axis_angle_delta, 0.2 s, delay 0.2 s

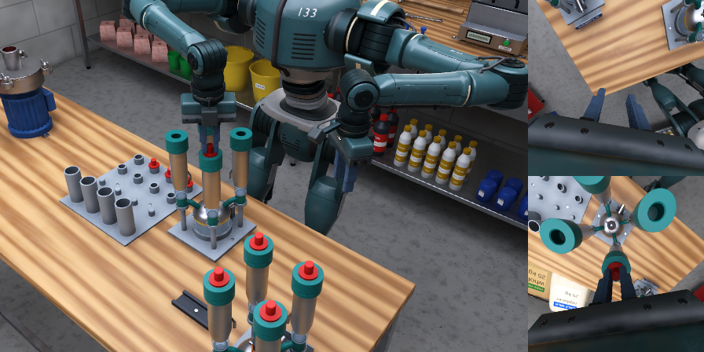R 455 42 320, 0 0 -100, -69 73 0, 14. L 356 322 306, 0 0 -100, -62 -79 0, 38. Base. Camera 1140 658 949, -65 -45 -61, -59 81 4

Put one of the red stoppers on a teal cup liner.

right position: 0.0 0.0 0.0; rotation: 0.07 1.00 0.01 0.4; gripper: 2.6
left position: 0.0 0.0 0.1
